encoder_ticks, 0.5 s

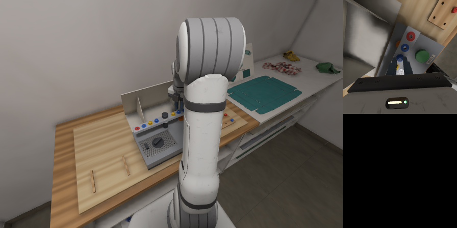R joints 25 13 112 0 54 34, 470 -197 170, 1 -1 -100, -86 -51 0, 17. Torso joints 504. Base. Camera -4 110 660, 64 -35 -69, -48 -88 0
2338,2198,3323,2043,2663,2439,17,504,0,0,2048

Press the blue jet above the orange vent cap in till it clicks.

2349,2206,3321,2065,2664,2416,8,504,0,0,2048
